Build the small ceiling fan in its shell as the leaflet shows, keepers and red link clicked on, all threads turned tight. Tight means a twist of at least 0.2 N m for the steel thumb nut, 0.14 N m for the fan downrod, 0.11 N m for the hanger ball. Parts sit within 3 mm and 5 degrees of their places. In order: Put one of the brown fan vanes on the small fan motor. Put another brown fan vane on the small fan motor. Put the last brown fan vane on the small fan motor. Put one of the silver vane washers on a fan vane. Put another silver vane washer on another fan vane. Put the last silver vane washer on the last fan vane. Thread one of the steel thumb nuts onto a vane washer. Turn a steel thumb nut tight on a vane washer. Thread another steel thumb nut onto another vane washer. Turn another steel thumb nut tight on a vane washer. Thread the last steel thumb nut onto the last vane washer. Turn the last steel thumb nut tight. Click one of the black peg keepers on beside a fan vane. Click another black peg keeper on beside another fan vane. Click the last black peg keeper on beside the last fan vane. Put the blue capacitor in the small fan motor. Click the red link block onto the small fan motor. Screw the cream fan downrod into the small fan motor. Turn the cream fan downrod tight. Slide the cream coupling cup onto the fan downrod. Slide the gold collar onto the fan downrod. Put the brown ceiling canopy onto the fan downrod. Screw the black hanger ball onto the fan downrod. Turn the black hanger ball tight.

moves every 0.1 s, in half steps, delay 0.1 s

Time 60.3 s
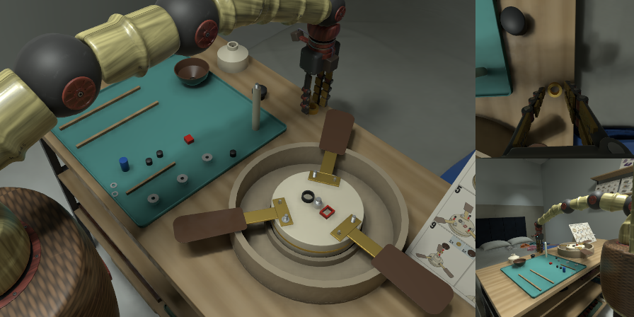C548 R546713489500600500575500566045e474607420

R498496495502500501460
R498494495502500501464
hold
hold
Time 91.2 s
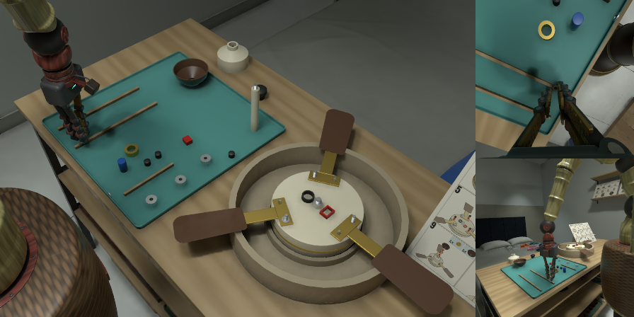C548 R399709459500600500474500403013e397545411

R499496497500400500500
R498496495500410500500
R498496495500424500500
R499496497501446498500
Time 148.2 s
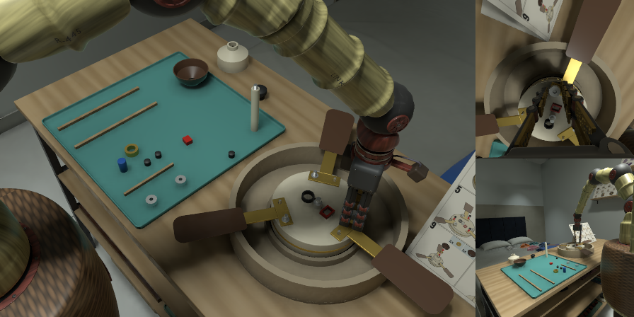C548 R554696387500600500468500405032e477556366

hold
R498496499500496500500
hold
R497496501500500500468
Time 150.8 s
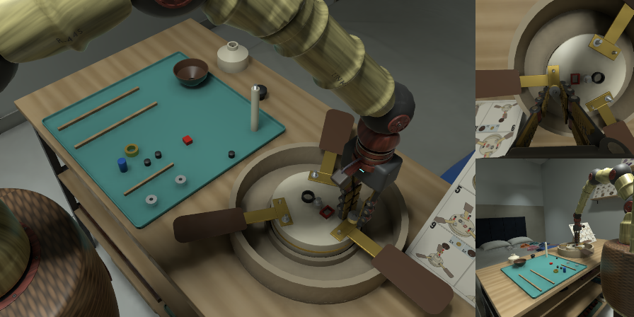C548 R554696387500600500443500582023e477556366

R494496499500624500500
R494496499500624500500
R494496499500624500500
R496496500500624500500
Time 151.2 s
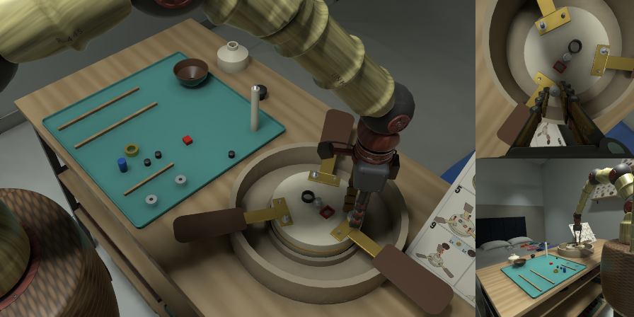C548 R554696387500600500528500596023e477556366

R496496500502624501500
R495496502502624501500
R495496502500624500500
R495496502500624500500
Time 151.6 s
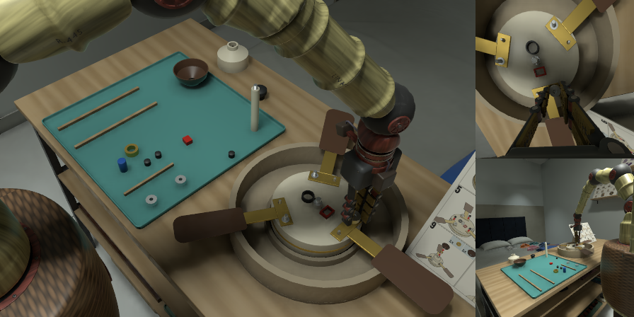C548 R554696387500600500592500539023e477556366

R495496502500624500500
R497496503500624500500
R497496503500624500500
R497496503500616500500
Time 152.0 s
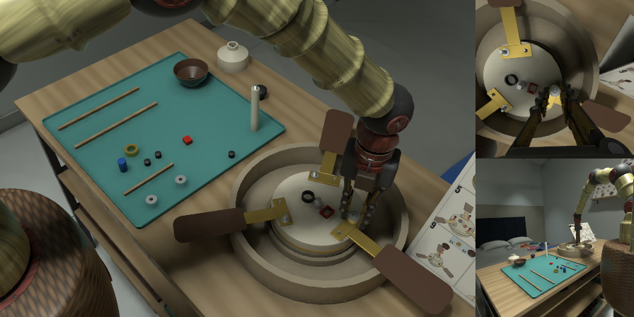C548 R554696387500600500589500454023e477556366

R497496501500576500500
hold
hold
R497496501500500500500
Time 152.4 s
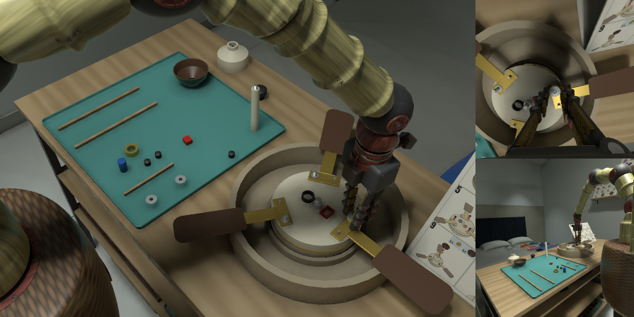C548 R553696387500600500551500414023e477556366

R497496501500500500510
R497496501500500500509
hold
hold
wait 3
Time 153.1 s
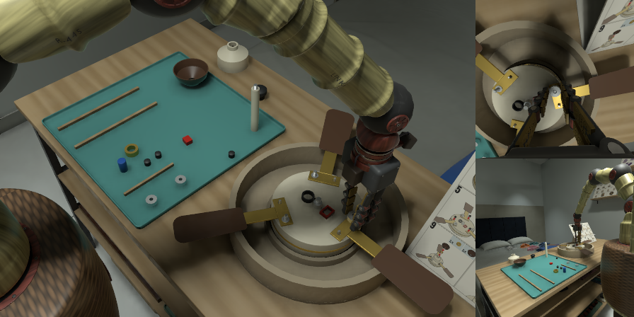C548 R554696387500600500551500414031e477556366

hold
R497496501500492500500
R497496501500452500500
R496496500500406500500
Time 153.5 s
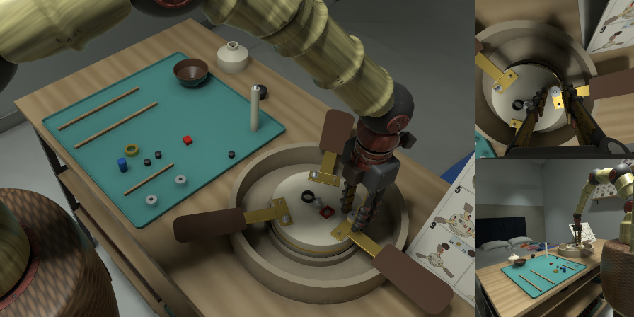C548 R554696387500600500555500417032e477556366

R496496498501382498500
R496496498501376498500
R498496499500376500500
R497496501498376499500
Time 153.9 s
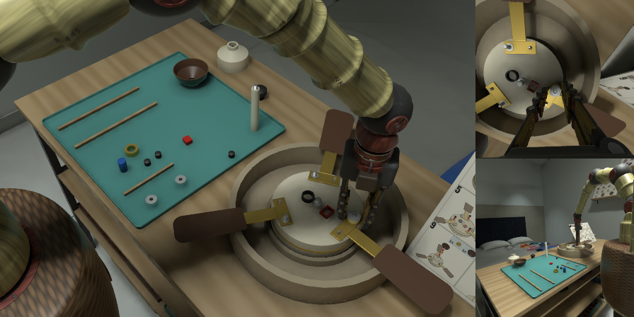C548 R553696387500600500599500484032e477556366

R497498501500376500500
R496496498500376500500
R499496497500376500500
R498496499500376500500
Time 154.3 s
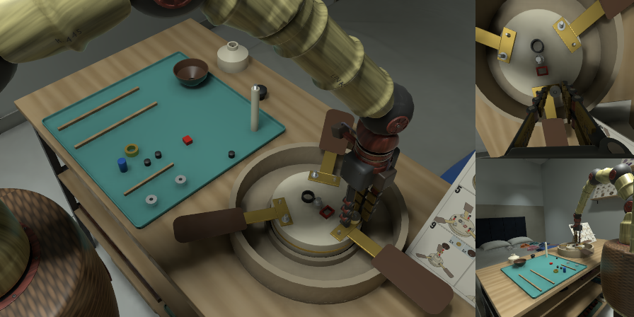C548 R553696387500600500575500567032e477556366

R497496501500376500500
R497496501499376497500
R497496501499376497500
R497496501500376500500
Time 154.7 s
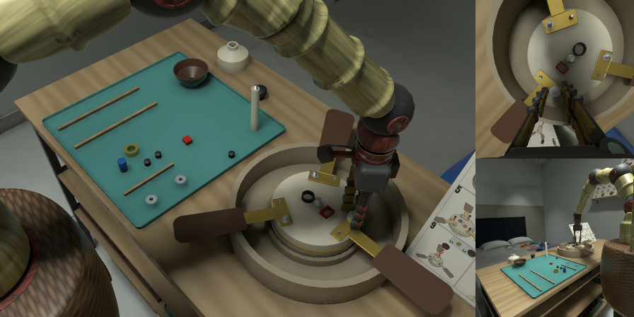C548 R554696387500600500495500600032e477556366

R498496499500376500500
R498496499500376500500
R497498501498376499500
R499496502498376499500
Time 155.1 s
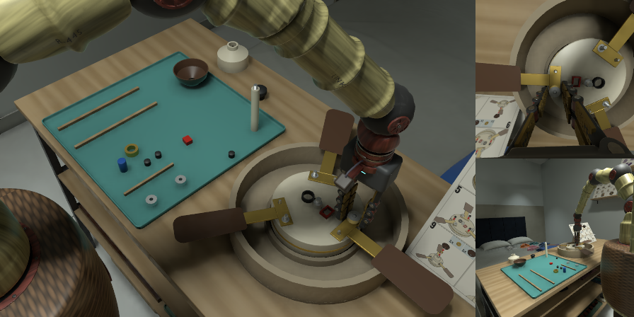C548 R554696387500600500420499560032e477556366

R497496501500376500500
R497496501500376500500
R496496500501376498500
R497496501501376498500
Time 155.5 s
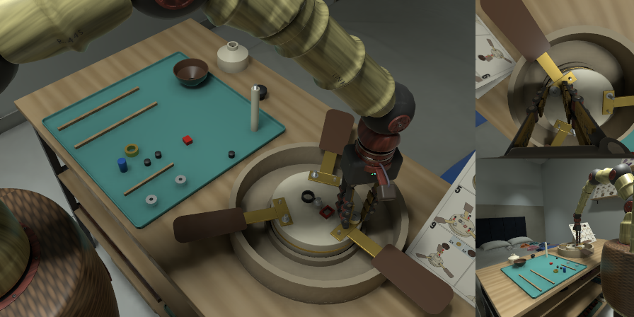C548 R554696387500600500403499475032e478557366

R497496501500376500500
R497496501498376499500
R496496500500376500500
R496496500500384500500
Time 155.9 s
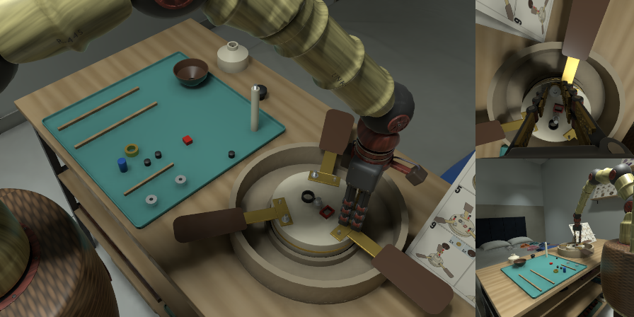C548 R554696387500600500458500409032e477557366

R496496498501426498500
R497496501501470498500
hold
hold
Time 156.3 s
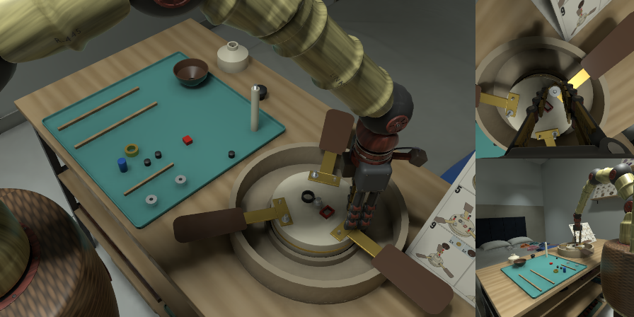C548 R553696387500600500501500400032e477556366

R498498499500502500468
hold
hold
hold
hold
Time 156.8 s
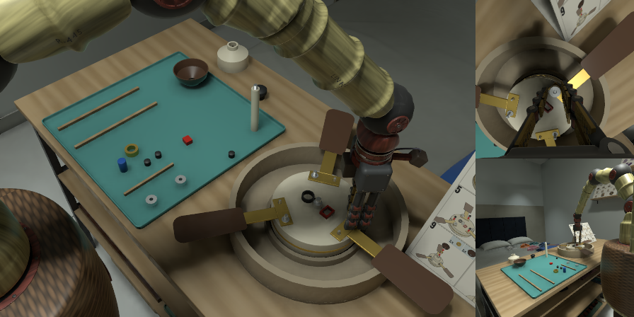C548 R554696387500600500501500400029e477557366

hold
hold
hold
R497496501500508500500
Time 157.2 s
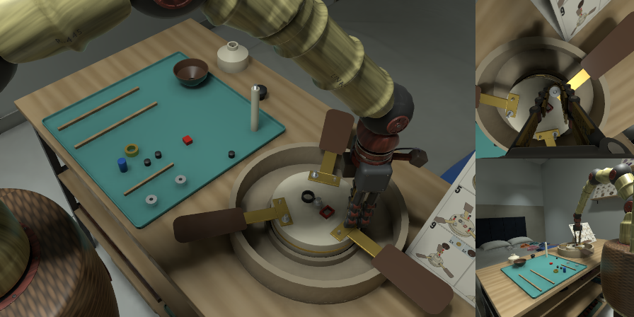C548 R554696387500600500501500400023e477557366

R497496501500548500500
R497496501500594500500
R497496501500618500500
R497496501500624500500
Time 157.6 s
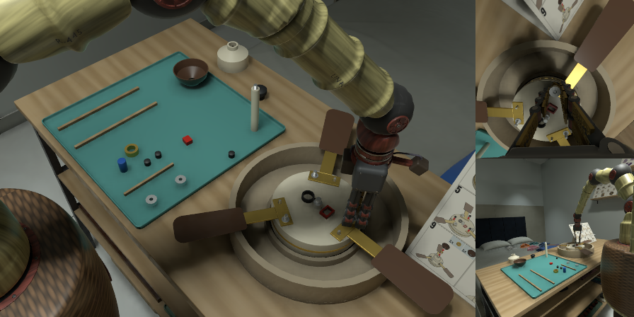C548 R554696387500600500468500405023e477557366

R497496501500624500500
R497496501500624500500
R498496499502624501500
R498496499502624501500
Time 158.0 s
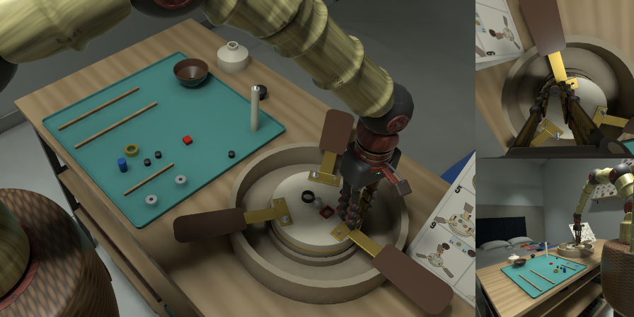C548 R554696387500600500407500464023e477557366

R496496498502624501500
R496496500500624500500
R496496500500624500500
R496496500500624500500
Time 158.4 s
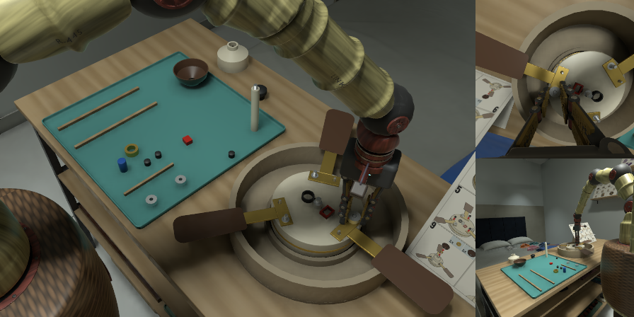C548 R554696387500600500413500550023e477557366

R496496500502624501500
R496496500502624501500
R496496500502624501500
R496496500502624501500
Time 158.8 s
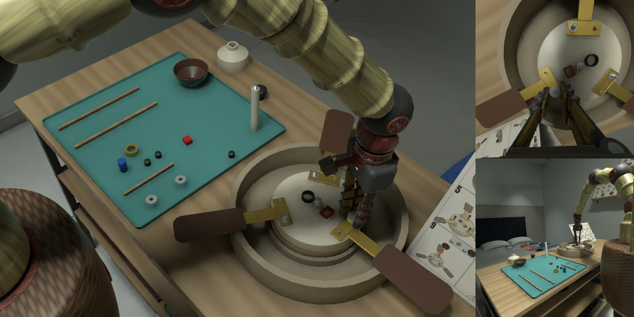C548 R554696387500600500484500599023e477556366

R496496500502626501500
R496496500500626500500
R497496501500624500500
R497496501500624500500
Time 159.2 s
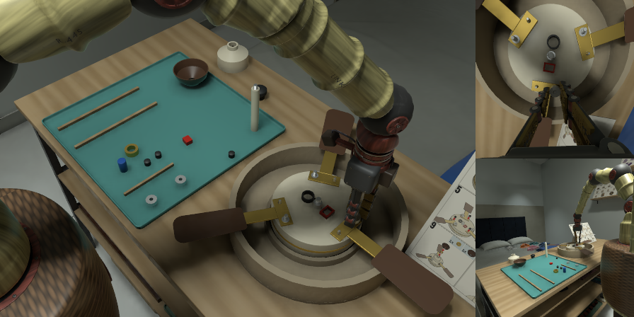C548 R553697387500600500567500575023e477556366

R497496501502624501500
R497496501502624501500
R497496501500624500500
R497496501500624500500
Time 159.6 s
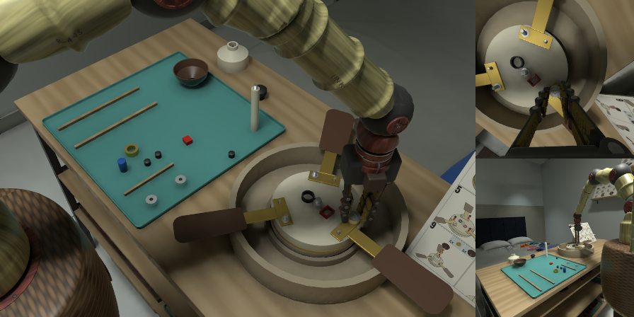C548 R554697387500600500600500496023e477557366

R497496501500624500500
R497496501500616500500
R496496500500574500500
R496496500500530500500
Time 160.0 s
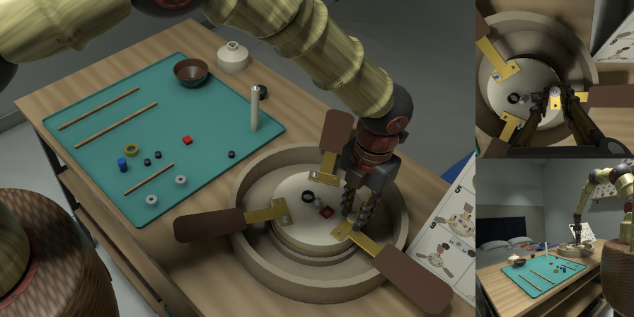C548 R554697387500600500561500421023e477557366

hold
hold
R496496500500500500510
R496496500500500500509
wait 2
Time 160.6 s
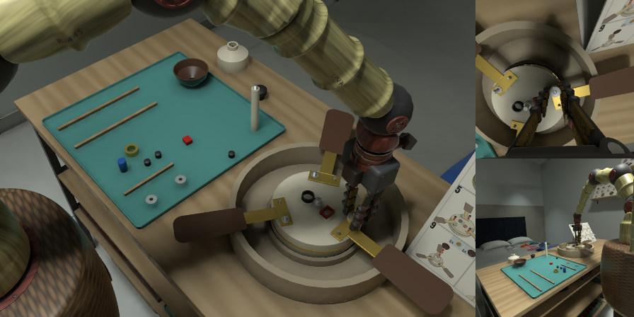C548 R554697387500600500550500413023e477556366

hold
hold
R500496500500492500500
R500496500500452500500
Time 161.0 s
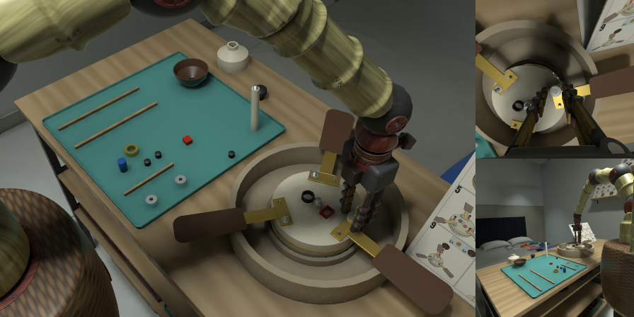C548 R553697387500600500550500414032e477556366

R498496499500410500500
R496496500500388500500
R496496500500384500500
R496496500501382498500
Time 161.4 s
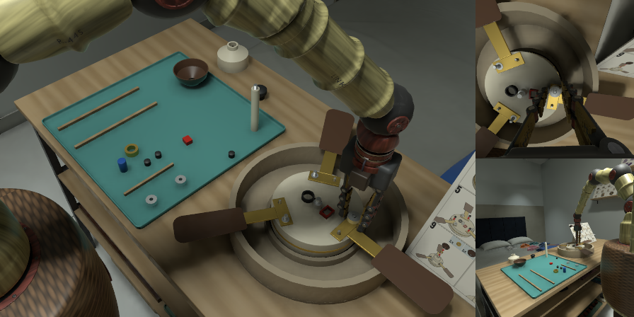C548 R553697387500600500587500450032e477557366

R498496499501382498500
R498496499500384500500
R498496499498384499500
R498496499498382499500
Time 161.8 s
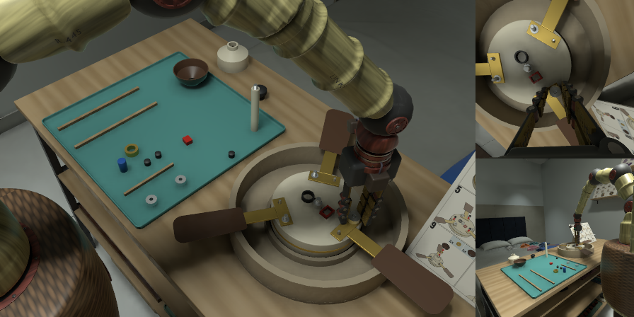C548 R553696387500600500595500531032e477557366

R496496498500382500500
R498496499500384500500
R498496499500384500500
R497496501500382500500
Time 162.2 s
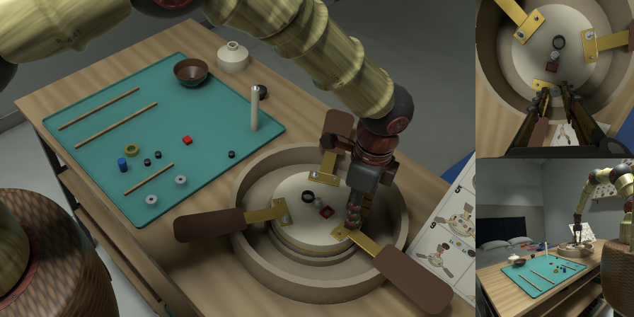C548 R553697387500600500540500592032e477557366

R497496501500382500500
R497496501501382498500
R497496501501384498500
R498496499498384499500
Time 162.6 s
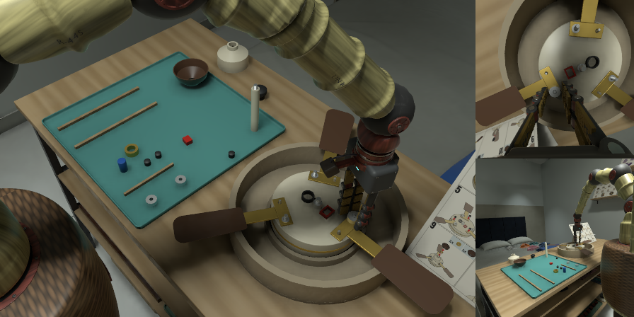C548 R554696387500600500459500591032e477557366

R498496499498382499500
R497496501500382500500
R497496501500390500500
R497496501501430498500
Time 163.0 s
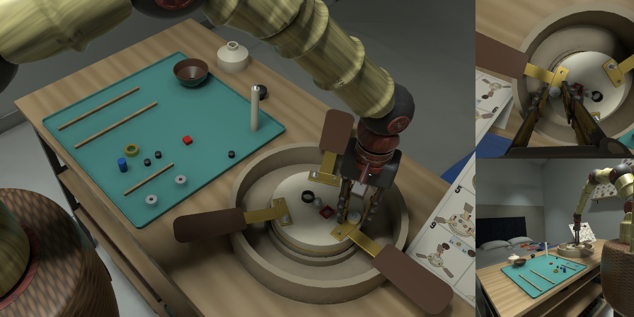C548 R554696387499600500405500530032e478557366

R497496501501472498500
hold
hold
R497496501500502500468
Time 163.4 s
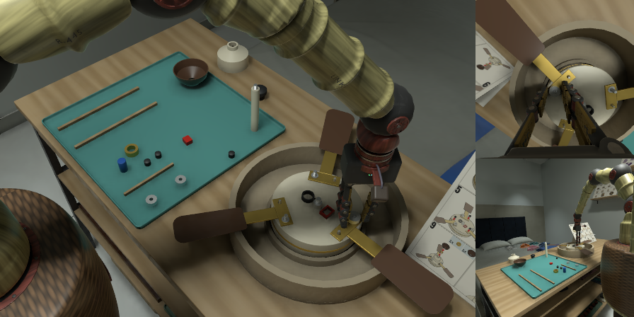C548 R554696387500600500400500499032e477557366

hold
hold
hold
hold
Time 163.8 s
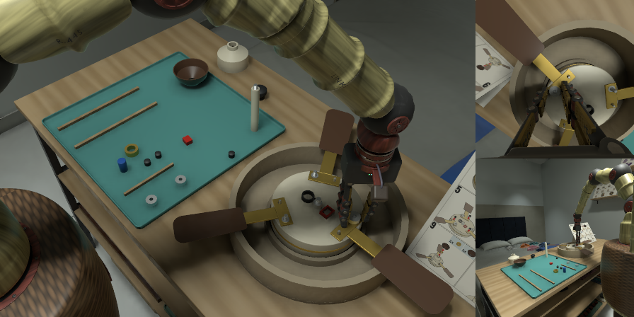C548 R554696387500600500400500500029e477557366

hold
hold
hold
R496496498500506500500
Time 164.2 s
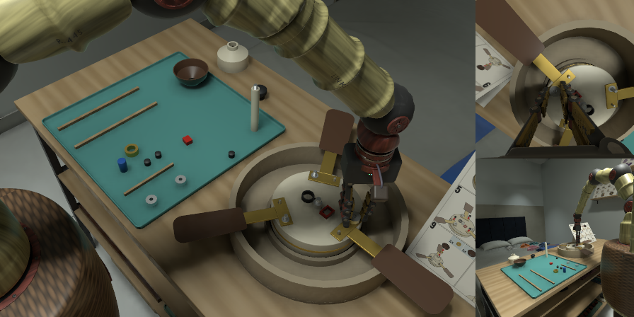C548 R554696387500600500400500500023e477557366

R496496498500544500500
R496498498500584500500
R496498498499606502500
R496496498499612502500
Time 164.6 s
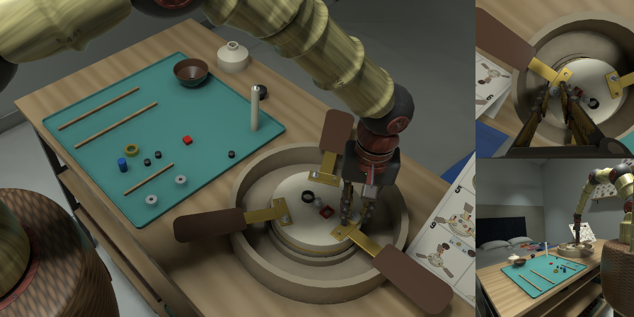C548 R554696387500600500404500529023e477556366

R496496498500612500500
R496496500500612500500
R496496500500612500500
R496496500502612501500
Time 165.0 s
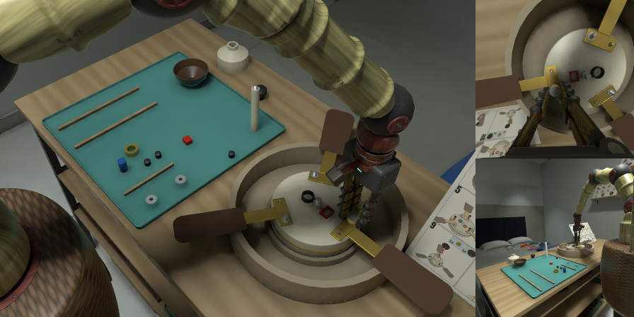C548 R554696387500600500454500589023e477557366

R496498500502610501500
R496498500502610501500
R496496500500612500500
R495496502500606500500
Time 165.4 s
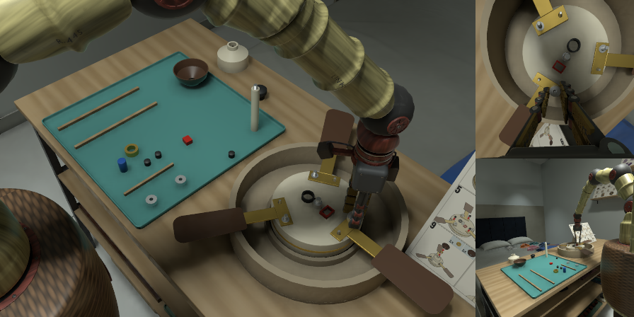C548 R554696387500600500530500595023e477557366

R497496501500568500500
R497496501
hold
R498496499500502500500
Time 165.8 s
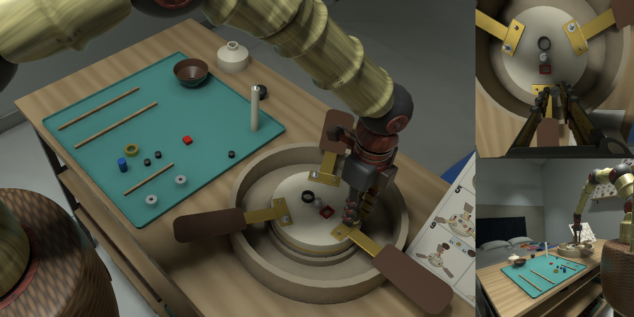C548 R553697387500600500572500569023e477557366

hold
hold
R498496499501514498500
R498496499501526498500
